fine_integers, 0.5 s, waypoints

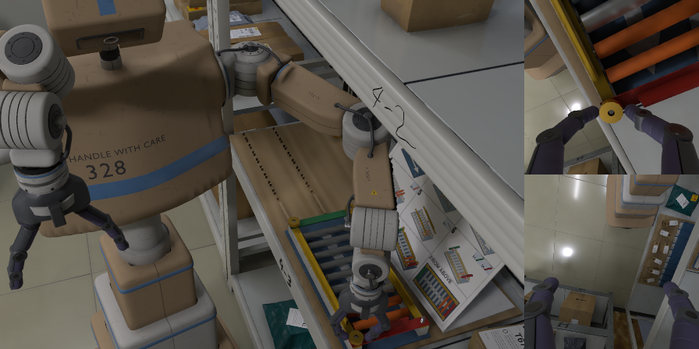R 368 -180 453, 0 0 -100, 0 100 0, 126, tips 0 -74 146, 0 74 147. L 463 293 68, -1 0 -100, 54 84 0, 31, tips 0 24 146, 0 -23 146. Base. Camera 958 -198 1046, -68 37 -64, 48 88 0
36789,-17996,45306,-6,-31397,36,12610,0,-7439,14612,0,7364,14673,46328,29270,6846,-8732,-30108,-23,3092,0,2434,14584,0,-2318,14625,0,0,0

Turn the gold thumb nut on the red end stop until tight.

36774,-17981,45313,-6,-31399,40,12610,0,-7436,14613,0,7360,14675,46305,29224,6782,-18500,-25385,-102,817,0,669,14044,0,106,13732,12,17,-2
